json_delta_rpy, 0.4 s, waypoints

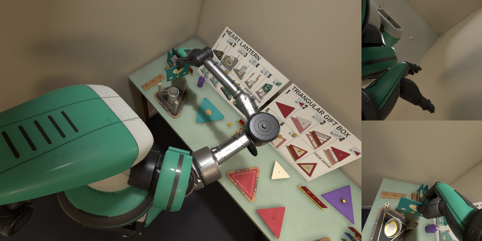R 557 -107 227, -2 16 -99, 87 50 6, 0, tips 15 39 124, 17 51 125, 7 45 63, -10 43 56, -22 42 51. L 222 304 240, 53 65 54, 3 62 -78, 96, tips 15 12 123, 21 -106 124, 4 -106 125, -13 -107 122, -28 -104 102. Base. Camera -22 -181 945, 40 0 -92, 23 -97 10

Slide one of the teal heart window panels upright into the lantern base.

{"right": {"position": {"x": -41.2, "y": -21.5, "z": 19.0}, "rotation": {"roll": -0.8, "pitch": -0.4, "yaw": 25.3}, "thumb": {"thumb_x": 1.0, "thumb_y": 11.0, "thumb_z": -3.5}, "index": {"index_x": 1.9, "index_y": -11.5, "index_z": -4.7}, "middle": {"middle_x": 0.0, "middle_y": -0.5, "middle_z": 0.2}, "ring": {"ring_x": -0.3, "ring_y": -0.6, "ring_z": 0.1}, "little": {"little_x": 0.4, "little_y": 0.0, "little_z": 0.1}}, "left": {"position": {"x": 0.1, "y": 0.2, "z": 0.1}, "thumb": {"thumb_x": 0.0, "thumb_y": -0.1, "thumb_z": 0.0}}}
